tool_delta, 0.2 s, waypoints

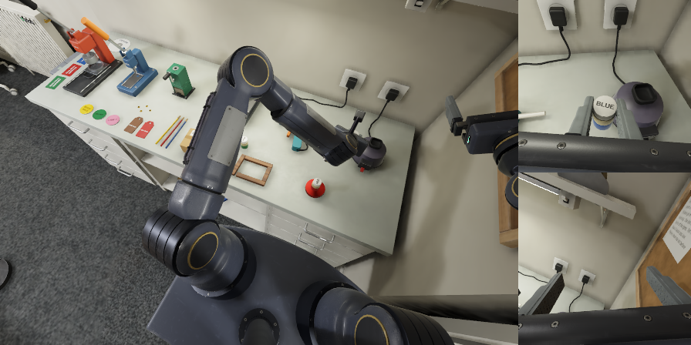R 420 302 318, 26 18 95, 89 -42 -17, 110. L 324 637 492, 50 56 66, 79 0 -61, 28. Camera 778, 0 88 48, 100 0 0

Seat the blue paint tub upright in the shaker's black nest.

R500500500500500500500 L523540526497500501497
